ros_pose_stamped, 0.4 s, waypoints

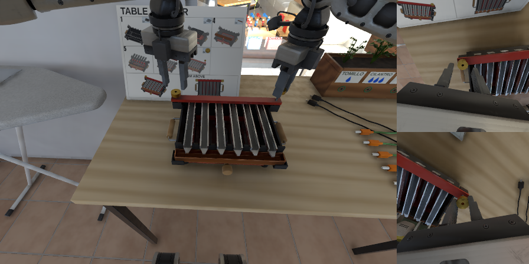R 500 -209 144, 0 0 -100, 69 -73 0, 25. L 507 72 159, 0 0 -100, -36 -93 0, 42. Base. Head 1 49. Camera 118 2 407, 66 1 -75, 2 -100 0
right_pose: {position: {x: 0.5001, y: -0.2087, z: 0.1444}, orientation: {x: 0.929, y: 0.369, z: -0.001, w: 0.000}}
right_gripper: {position: 0.0251}
left_pose: {position: {x: 0.5071, y: 0.0719, z: 0.1593}, orientation: {x: 0.983, y: -0.185, z: -0.001, w: 0.001}}
left_gripper: {position: 0.0424}
base: {forward: 0.0000, left: 0.0000, turn_left: 0.000}
head: {pan: 0.022, tilt: 0.853}

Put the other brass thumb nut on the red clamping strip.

right_pose: {position: {x: 0.5001, y: -0.2087, z: 0.1313}, orientation: {x: 0.929, y: 0.369, z: -0.001, w: 0.000}}
right_gripper: {position: 0.0000}
left_pose: {position: {x: 0.5074, y: 0.0722, z: 0.1593}, orientation: {x: 0.983, y: -0.185, z: -0.001, w: 0.001}}
head: {pan: 0.020, tilt: 0.852}
